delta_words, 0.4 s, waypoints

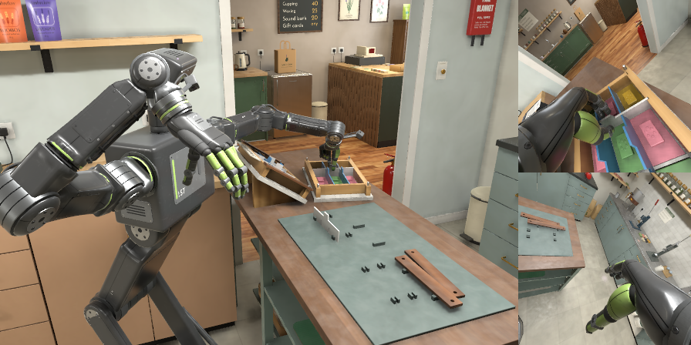R -91 290 695, 0 100 0, 92 0 -40, 96, tips 15 -12 123, 21 106 124, 4 106 125, -13 107 122, -28 104 102. L 301 617 1650, 2 100 7, 4 7 -100, 21, tips 15 -29 125, 23 -65 126, 7 -65 125, -10 -41 65, -21 -39 59. Base. Camera 687, -1 36 93, 100 3 0

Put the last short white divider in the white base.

R right 0 L right 2 up 22 near 4 tipaway 0 close 1t500500500i500499500m500500500r500500500l500500501 B500500500
